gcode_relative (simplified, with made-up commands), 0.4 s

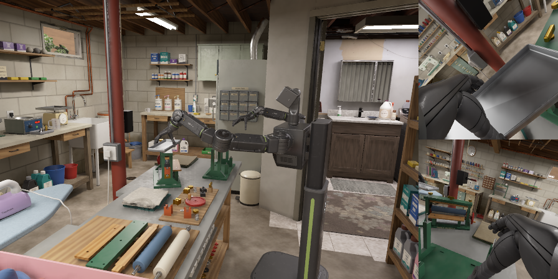R 502 -274 325, 13 52 -84, 95 18 26, 81, tips 13 -10 103, 18 89 104, 3 90 105, -11 90 102, -24 88 86. L 688 387 287, 0 0 -100, -96 -27 0, 81, tips 13 14 101, 18 -96 100, 3 -94 103, -10 -94 100, -23 -88 85. Base. Camera -317 1719 667, 46 -86 -20, -88 -48 2

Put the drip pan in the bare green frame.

T1 G91 G1 X-0.1 Y-0.3 Z0.0
T2 G91 G1 X-0.4 Y-0.3 Z0.1
M100 (base) 7.3 -104.2 0.2
